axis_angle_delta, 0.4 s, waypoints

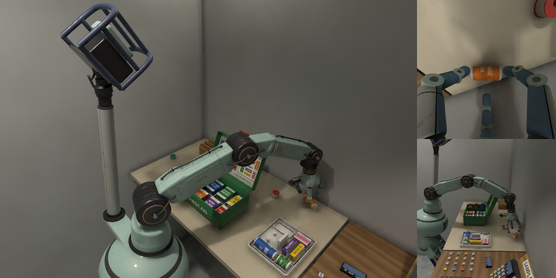R 655 -250 68, 15 -7 -99, 83 56 8, 68, tips 0 -42 146, 36 21 146, -36 21 146. Base. Camera -334 -660 962, 57 64 -51, 75 -67 -1

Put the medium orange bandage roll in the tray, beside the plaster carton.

position: 0.4 -0.3 -3.4; rotation: -0.02 -0.98 -0.21 0.6; gripper: 6.9; index: 0.0 0.0 0.0; middle: 0.0 0.0 0.0
base: 0.0 0.0 0.0
